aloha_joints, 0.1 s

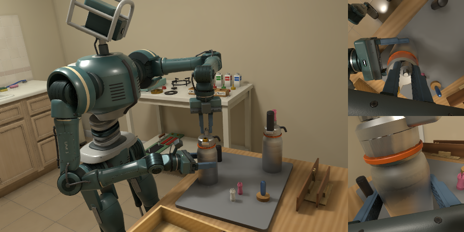R joints 2 16 -36 107 -138 21 -28, 450 34 104, 66 74 -16, 75 -66 0, 74. L joints 93 24 -90 97 -86 90 -164, 442 48 222, -1 -2 -100, 85 52 -2, 20. Torso joints 476. Base. Camera 909 -864 631, -52 79 -32, 85 53 -9
[1.619, 0.410, -1.573, 1.701, -1.509, 1.571, -2.870, 0.18, 0.036, 0.277, -0.625, 1.866, -2.406, 0.361, -0.491, 0.68, 0.476, 0.000, 0.000, 0.000]

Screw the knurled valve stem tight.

[1.618, 0.411, -1.572, 1.701, -1.508, 1.573, -2.887, 0.00, 0.036, 0.278, -0.624, 1.866, -2.405, 0.363, -0.489, 0.60, 0.476, 0.000, 0.000, 0.000]
